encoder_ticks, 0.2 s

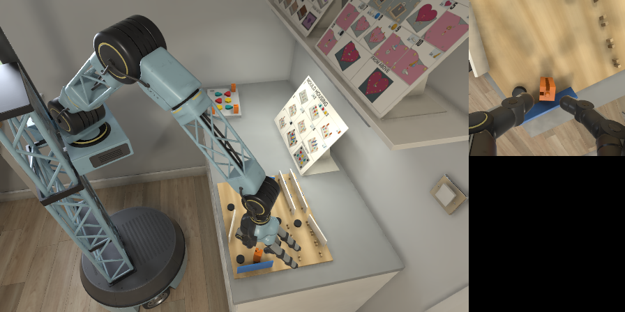R joints 68 46 4 93 -4 38 -8, 369 -668 100, 3 -4 -100, 58 -82 5, 36, tips 0 -30 176, 30 122 160, 0 28 178, -30 123 158. Torso joints 598. Camera 50 -967 966, 41 57 -71, 82 -57 1
2825,2568,2095,3112,2004,2481,1961,36,0,-30,176,30,122,160,0,28,178,-30,123,158,598

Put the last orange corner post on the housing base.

2822,2569,2090,3110,2003,2479,1967,36,0,-30,176,30,126,156,0,29,178,-30,126,156,598
